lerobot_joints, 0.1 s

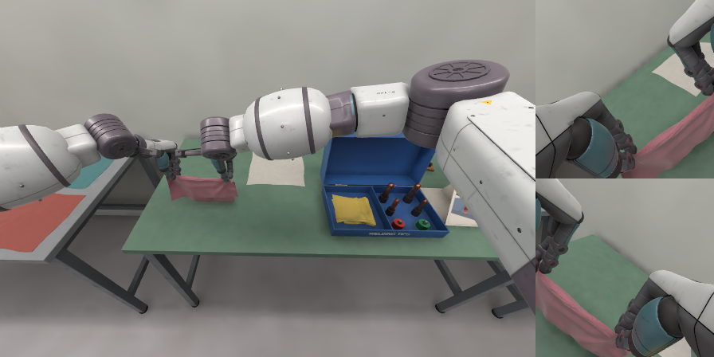R joints 116 15 -106 100 -129 71 -89, 722 149 159, 0 0 -100, 100 9 0, 0, tips 20 48 154, 29 62 155, 6 60 155. L joints 93 68 -78 109 57 -55 41, 731 337 160, 1 0 -100, -99 16 -1, 0, tips 23 -47 154, 33 -62 155, 6 -60 155. Torso joints 479. Base. Head 0 44. Camera 198 0 646, 72 0 -69, 0 -100 0
{"right_j1.pos": 115.8, "right_j2.pos": 15.0, "right_j3.pos": -105.9, "right_j4.pos": 99.8, "right_j5.pos": -128.6, "right_j6.pos": 71.3, "right_j7.pos": -88.7, "right_grip.pos": 0, "right_thumb_x.pos": 20.4, "right_thumb_y.pos": 48.0, "right_thumb_z.pos": 153.6, "right_index_x.pos": 29.4, "right_index_y.pos": 62.1, "right_index_z.pos": 154.7, "right_middle_x.pos": 5.6, "right_middle_y.pos": 60.1, "right_middle_z.pos": 154.7, "left_j1.pos": 92.7, "left_j2.pos": 67.6, "left_j3.pos": -78.0, "left_j4.pos": 109.5, "left_j5.pos": 57.1, "left_j6.pos": -55.5, "left_j7.pos": 40.5, "left_grip.pos": 0, "left_thumb_x.pos": 22.6, "left_thumb_y.pos": -47.1, "left_thumb_z.pos": 153.6, "left_index_x.pos": 33.4, "left_index_y.pos": -61.9, "left_index_z.pos": 154.8, "left_middle_x.pos": 6.5, "left_middle_y.pos": -59.7, "left_middle_z.pos": 154.5, "t1.pos": 479.4, "forward.pos": 0.0, "left.pos": 0.0, "turn_left.pos": 0.0, "pan.pos": 0.0, "tilt.pos": 44.0}

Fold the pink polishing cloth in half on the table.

{"right_j1.pos": 115.7, "right_j2.pos": 15.2, "right_j3.pos": -106.2, "right_j4.pos": 101.9, "right_j5.pos": -129.3, "right_j6.pos": 72.5, "right_j7.pos": -87.0, "right_grip.pos": 0, "right_thumb_x.pos": 24.4, "right_thumb_y.pos": 74.1, "right_thumb_z.pos": 143.4, "right_index_x.pos": 28.9, "right_index_y.pos": 44.3, "right_index_z.pos": 147.5, "right_middle_x.pos": 6.6, "right_middle_y.pos": 53.3, "right_middle_z.pos": 150.8, "left_j1.pos": 93.1, "left_j2.pos": 69.1, "left_j3.pos": -79.5, "left_j4.pos": 111.7, "left_j5.pos": 56.3, "left_j6.pos": -54.9, "left_j7.pos": 42.0, "left_grip.pos": 0, "left_thumb_x.pos": 24.4, "left_thumb_y.pos": -72.5, "left_thumb_z.pos": 143.9, "left_index_x.pos": 28.7, "left_index_y.pos": -46.4, "left_index_z.pos": 148.1, "left_middle_x.pos": 6.7, "left_middle_y.pos": -53.0, "left_middle_z.pos": 150.8, "t1.pos": 479.4, "forward.pos": 0.0, "left.pos": 0.1, "turn_left.pos": 0.0, "pan.pos": 0.0, "tilt.pos": 44.0}
